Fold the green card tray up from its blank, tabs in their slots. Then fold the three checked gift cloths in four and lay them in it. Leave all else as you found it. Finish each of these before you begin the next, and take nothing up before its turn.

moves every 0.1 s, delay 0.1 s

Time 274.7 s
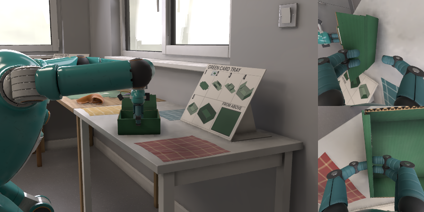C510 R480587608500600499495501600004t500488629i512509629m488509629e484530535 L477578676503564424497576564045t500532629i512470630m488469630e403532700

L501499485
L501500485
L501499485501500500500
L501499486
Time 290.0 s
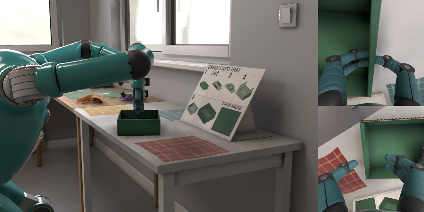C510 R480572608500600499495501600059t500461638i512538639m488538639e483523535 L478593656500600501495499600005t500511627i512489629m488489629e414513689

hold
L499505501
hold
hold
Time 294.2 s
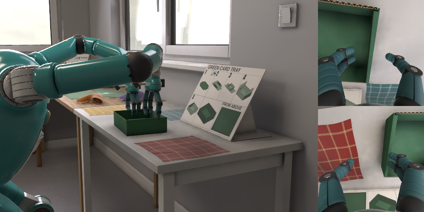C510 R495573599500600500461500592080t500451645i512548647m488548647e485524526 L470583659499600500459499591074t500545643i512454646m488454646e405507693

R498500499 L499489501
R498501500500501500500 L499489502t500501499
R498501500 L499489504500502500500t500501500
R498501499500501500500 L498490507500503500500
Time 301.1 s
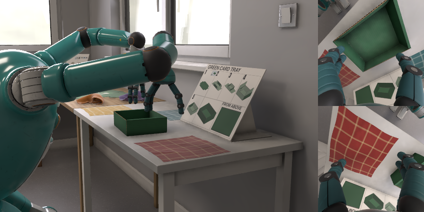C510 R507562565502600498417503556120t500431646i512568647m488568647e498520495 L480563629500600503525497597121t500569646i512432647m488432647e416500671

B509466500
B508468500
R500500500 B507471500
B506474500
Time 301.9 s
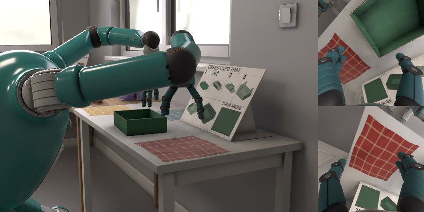C510 R521562545502600498417503556120t500431646i512568647m488568647e513520475 L494563609500600503525497597121t500569646i512432647m488432647e431500651

hold
hold
hold
hold
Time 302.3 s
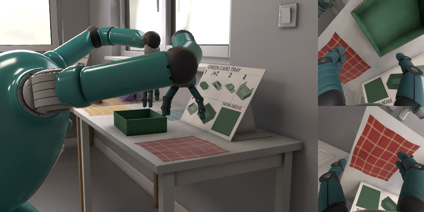C510 R521562545502600498417503556120t500431646i512568647m488568647e514520474 L494563609500600503525497597121t500569646i512432647m488432647e432500650

hold
hold
Lt500502500i500498500m500498500
Lt500504500i500496500m500496500
Lt500505500i500495500m500495500
Li500496500m500496500
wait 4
Rt500499500m500501500
Rt500498500i500502500m500502500
Rt500496500i500504500m500504500
Rt500495500i500505500m500505500
hold
hold
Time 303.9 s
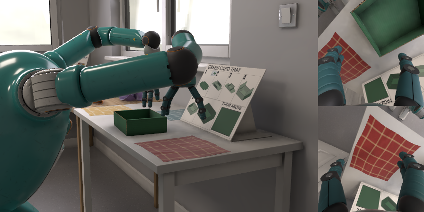C510 R521562545502600498417503556126t500426646i512574647m488574646e514520474 L494563609500600503525497597126t500575646i512426646m488426647e432500650

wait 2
R501502499500498500500t500502500i500498500m500498500 L502500497500502500500t500499500i500502500m500502500
R502504499500496500500t500510500i500490500m500490500 L504500493500504500500t500490500i500511500m500510500
R502505498500494500500t500511500i500488500m500488500 L505500491500505500500t500488500i500512500m500512500
R502506498500493500500t500511500i500489500m500489500 L505501491500505500500t500489500i500512500m500511500
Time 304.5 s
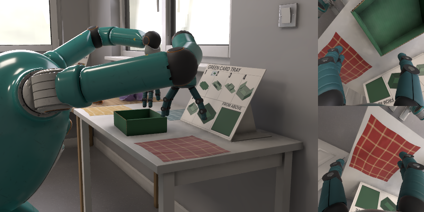C510 R522563544502600498416503554125t500428646i512570647m488571647e514521473 L495563608500600503528497596126t500572646i512429647m488429647e433500649

R502506498500493500500t500508499i500490499m500489499 L506501490500506500500t500492500i500511500m500511500
R503507498500493500500t500507500i500489500m500489500 L506501490499507500500t500494500i500512500m500511500
R503507498500492501500t500505500i500489500m500488500 L506501489499507500500t500495500i500512500m500511500
R503508498500491501500t500506500i500488500m500487500 L507502489500508500500t500494499i500512500m500511500
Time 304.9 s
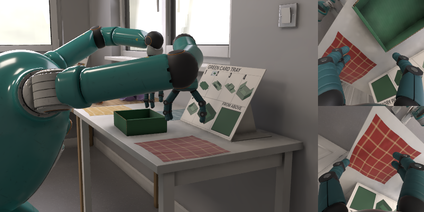C510 R523566543502600498411503545098t500441646i512556647m488556646e514523472 L497564603501600502536498593098t500560646i512445647m488444647e437500646

R503508498501491500500t500507500i500489500m500488500 L507502489500508500500t500493499i500512500m500511500
R503508497501490500500t500508500i500488500m500488500 L507502488500508500500t500492499i500512500m500511500
R503509497500490500500t500508500i500488500m500488500 L506502488500509500500t500492500i500512500m500512500
R503509497500490500500t500509500i500488500m500488500 L506503489500509500500t500491500i500512500m500512500
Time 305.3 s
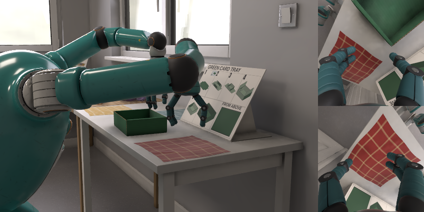C510 R524569542502600499405502532077t500448646i512543647m488542647e514525471 L500565598501600502547498588077t500552645i512459647m488457647e441501643

R504509497500490500500t500509500i500489500m500490500 L506504490499509501500t500491500i500506500m500512500
R504509497500489500500t500509500i500495500m500495500 L506504490499509501500t500491500i500505500m500505500
R504510497500489501500t500510500i500495500m500496500 L506505490500509500500t500489500i500504500m500505500
R504510497500489501500t500512500 L506505490500510500500t500488500
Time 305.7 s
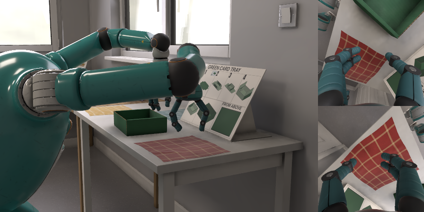C510 R526573541502600499401502516055t500458646i512531647m488530647e514527469 L503566594500600501559499581056t500542645i512468647m488469647e445502640

R504509497500490500500t500503499i500496499m500497499 L505505491500510500500t500497499i500504499m500505499
R504509497501490500500t500513496i500489497m500489497 L504506492499509500500t500487497i500512497m500513497
R503509497501489500500t500503499i500498500m500499500 L504506493499509500500t500498500i500502500m500502500
R503510497500489500500t500512498i500493499m500494499e499501495 L504507493500509500500t500488498i500507499m500507499
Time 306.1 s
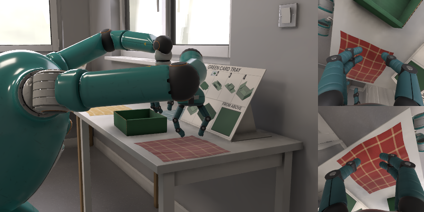C510 R527577540501600499400501501041t500468645i512526646m488526646e514530468 L505568590500600501570500571041t500532645i512474646m488474646e448504638

R503510497500490500500t500499502i500506502m500505502 L503507494500509500500t500502501i500494501m500494501
R504509497500490500500i500505501m500504501 L502507495500509500500t500502501i500495501
R504509498500490501500 L502510496500508500500
R504508498500490501500 L502511496500507500500
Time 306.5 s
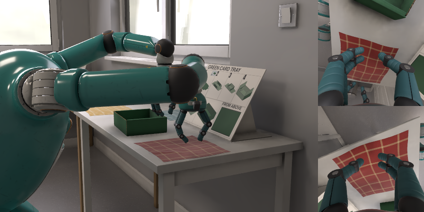C510 R529581539501600500401501485035t500473645i512525647m488525646e514531466 L506571587500600500579500561035t500527645i512475646m488475646e450505636

R503508497500491500500t500499500 L502515496500506500500
R503508497500491500500 L501519497500506500500
R502508498500492500500 L501521497500505500500
R502507498501492500500 L501522498500505500500
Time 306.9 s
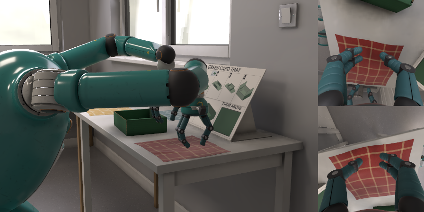C510 R530585537500600499404500471039t500471646i512528647m488527647e514533465 L507578585500600500585500553040t500529645i512472647m488473646e452509636

R503506498501493500500 L501522498500505500500
R503505498500494500500 L501520498499504500500e502507500
R502505498500494500500 L501518499500504500500
R502504498500495500500 L500515500500503500500
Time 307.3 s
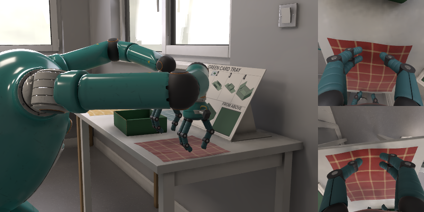C510 R531588537500600500408500460039t500471646i512528647m488527647e514535464 L507587584500600500588500547040t500529645i512472647m488472646e454513635

R501502499500497500500 L500509499
hold
hold
hold
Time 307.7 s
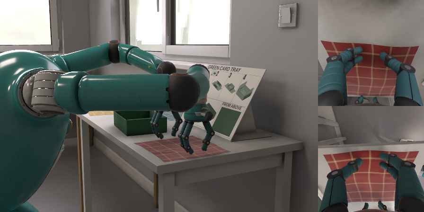C510 R532589536500600500410500456039t500471646i512528647m488527647e514535464 L507591584500600500590500544040t500529645i512472647m488472646e455515635

R500502500 L500502500
R500506500 L500506501
R500509500 L500509500
R500510500 L500509500
R500508500 L500508500
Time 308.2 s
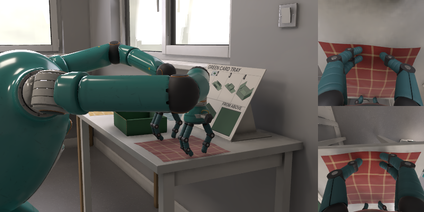C510 R532591536500600500410500456039t500471646i512528647m488527647e514536464 L507594584499600500589501545040t500529645i512472647m488472646e455516635

R500506500 L500506500
hold
Rm500501500 L501505501
R500504500 L501504501m500499501
Rt500499500
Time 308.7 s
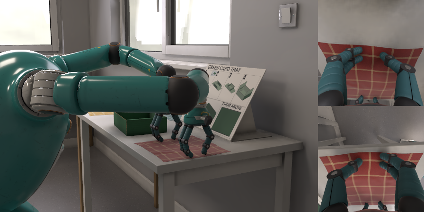C510 R532592536500600500410500456039t500471645i512528646m488528646e514537464 L507594584499600500590501545040t500529645i512472646m488473646e456517635

Lm500499501
L500503500
hold
Li500499501m500498501
Rm500501501
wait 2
Rt500504500i500496500m500495500 Lt500495500i500505500m500504500
Lm500505500
R501503500t500504500i500495500
Rt500504500i500496500m500495500 L501503501t500495500i500505500m500505500
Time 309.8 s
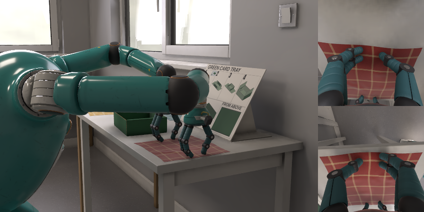C510 R532592536500600500410500456035t500473645i512526646m488525646e514537464 L507594584499600500590501545035t500526645i512475646m488475646e456517635

R500504500t500504500i500496500m500495500 Li500504500m500505500
R500504500t500504500i500496500 Lt500496500i500504500
Rt500504500i500496500m500496500 Lt500495500i500504500m500504500
Rt500504500i500496500m500496500 Li500504500m500504500
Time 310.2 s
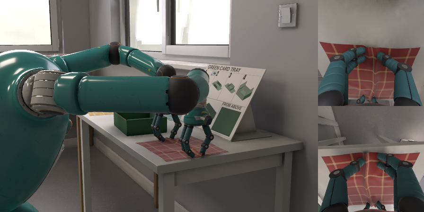C510 R532592536500600500410500456027t500477645i512522646m488520646e514537464 L507594584500600500590501545025t500522645i512479646m488480646e456517635

Rt500504501i500496501m500496501 L500504501t500496500i500504500m500504500
Rt500504501m500496501 Lt500496500i500504500m500504500
Rt500504500i500496500m500496500 Lt500496500m500504500
Rt500505500i500495500m500495500 Lt500496501i500503501m500504501
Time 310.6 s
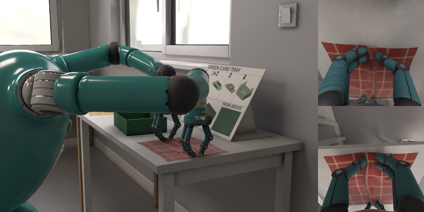C510 R532592536500600500410501456018t500481645i512517647m488516647e514537464 L507594584500600500590500545016t500517645i512484646m488484646e456517635

Rt500505500i500495500m500494500 Lt500496501i500503501m500504501
Rt500504500i500496500 L500503500t500496501i500504501m500504501
Rt500504500i500496500m500495500 Lt500495500i500505500m500505500
Rt500504500i500496500m500495500 Lt500494500i500505500m500506500
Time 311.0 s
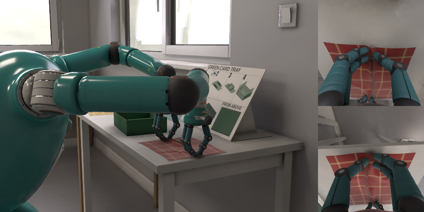C510 R532592537501600500410501456007t500487645i512512646m488510647e514537464 L507594584500600500589500545008t500512646i512487647m488488647e455517635

R500503499t500504500i500496500m500495500 Lt500494500i500505500m500506500
Rt500504500i500496500m500495500 Lt500495500i500505500m500505500
R501504499t500504500i500496500m500495500 Lt500499500i500506500m500506500
Rt500502500i500496500m500494500 Li500507499m500507499
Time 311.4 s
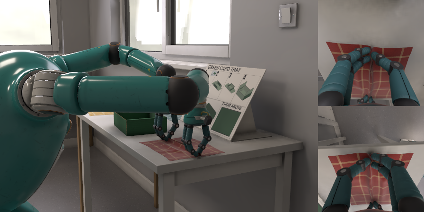C510 R532592536500600500410501456000t500490645i512508646m488506647e514537464 L507594584500600500589500545000t500508646i512490647m488493648e456517635

Rt500500499i500495500m500499500 Lt500495498i500504498m500504498
Ri500494500m500499499 L501504501t500490496i500506497m500506497
R501504500i500494500 Lt500487495i500508496m500508496
Rt500504499i500498499m500496499
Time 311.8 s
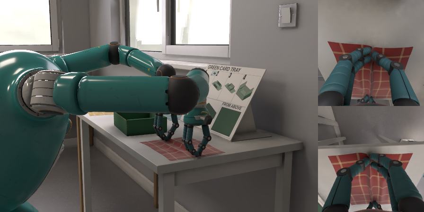C510 R532592536500600501410500456000t500489646i512505647m488505647e514537464 L507594584500600500589500545000t500509646i512492647m488494648e456517635

Rt500507498i500497498m500493498
Rt500510496i500496497m500491497
hold
hold
R501504499
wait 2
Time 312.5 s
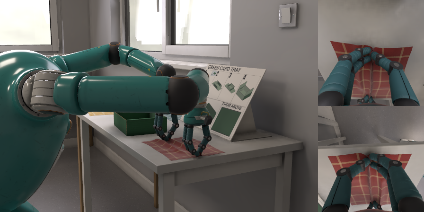C510 R532592536500600501410500456000t500489645i512505647m488505647e514537464 L507594584500600500589500545000t500508646i512492647m488494648e456517635

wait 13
L500504501
hold
hold
hold
hold
hold
Rt500514494i500491496m500489495 Lt500484493i500512495m500512495
Rt500517492i500488494m500486493 Lt500481491i500514494m500514493
R501501499 L500501501t500481490m500515493
R500498499 L500498501i500515493
R500495500 L500495500
R501492500 L500493500i500512494
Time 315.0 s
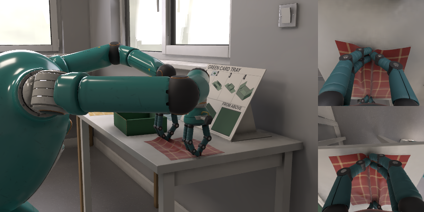C510 R532592536500600500410500456000t500490645i512504646m488504647e514537464 L507594584500600500590501545000t500507646i512494646m488494647e455517635

R501490500 L500491500
R500489500 L500489501
R500489499 L500488500
R500489499 L500488500
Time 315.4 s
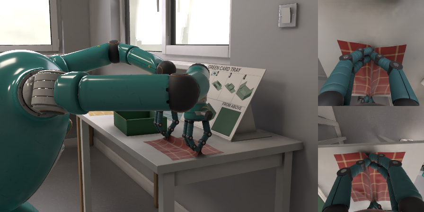C510 R532588536500600500410500456000t500490645i512504646m488504647e514535464 L508590584500600500590500544000t500506646i512495646m488494647e455515635

R501489500 L500489500
R501489500 L499490501
R500493500 L499494501
L500498500
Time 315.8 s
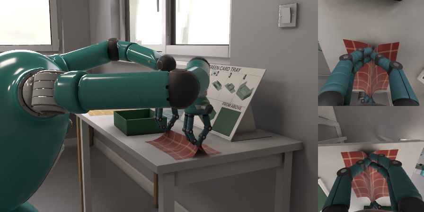C510 R532583536500600500410500456000t500490645i512504646m488504647e514533464 L507585584500600500590500545000t500506646i512495646m488494647e454513635

hold
L500500500
hold
R500500500
R500496500 L500496500
R501492500 L500491501
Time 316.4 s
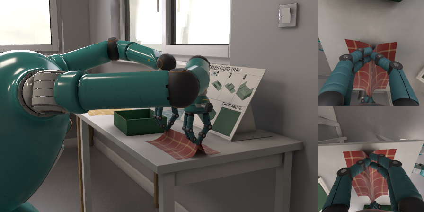C510 R532582536500600500410500456000t500490645i512504646m488504647e514533465 L507584584500600500590500545000t500506646i512495646m488494647e454512635

R501488501 L501488501
R501487501 L502487501
R502486502 L503486502
R503486503 L503486502
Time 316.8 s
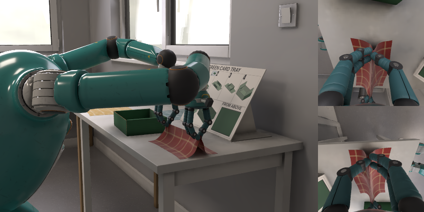C510 R532578537500600500410500456000t500490645i512504646m488504647e514531465 L508580584500600500590500545000t500506646i512495646m488494647e453510635

R504485504 L503486503
R504486505 L504486503
R505487506 L505486505
R506487507 L506487506
